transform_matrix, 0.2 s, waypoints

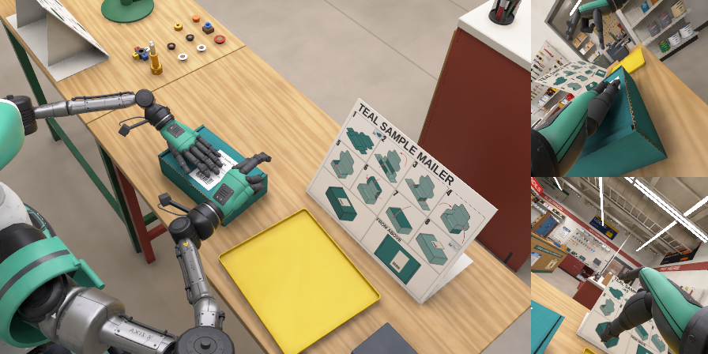R 543 -195 1033, 81 5 -58, 58 3 81, 96, tips 15 -12 123, 24 105 125, 6 106 125, -10 40 66, -22 39 60. L 536 53 852, 4 -35 -94, -9 93 -35, 30, tips 56 -103 75, 27 -143 97, 5 -155 101, -18 -145 97, -40 -121 88. Base. Camera 20 -780 2048, 42 44 -79, 72 -69 0
right matrix: -0.060 0.582 0.811 0.543 0.998 0.035 0.048 -0.195 0.000 0.812 -0.584 1.033; gripper: 0.096; thumb: 0.015 -0.012 0.123; index: 0.024 0.105 0.125; middle: 0.006 0.106 0.125; ring: -0.010 0.040 0.066; little: -0.022 0.039 0.060
left matrix: -0.996 -0.085 0.041 0.536 -0.094 0.933 -0.347 0.053 -0.008 -0.349 -0.937 0.852; gripper: 0.030; thumb: 0.056 -0.103 0.075; index: 0.027 -0.143 0.097; middle: 0.005 -0.155 0.101; ring: -0.018 -0.145 0.097; little: -0.040 -0.121 0.088
base: 0.000 0.000 0.000

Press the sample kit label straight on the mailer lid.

right matrix: -0.058 0.582 0.811 0.543 0.998 0.034 0.047 -0.194 -0.001 0.813 -0.583 1.033; thumb: 0.015 -0.011 0.123; index: 0.024 0.106 0.124
left matrix: -0.995 -0.095 0.038 0.528 -0.102 0.938 -0.330 0.059 -0.004 -0.333 -0.943 0.865; thumb: 0.056 -0.104 0.074; middle: 0.005 -0.154 0.101; little: -0.040 -0.122 0.086
base: 0.000 -0.001 0.000
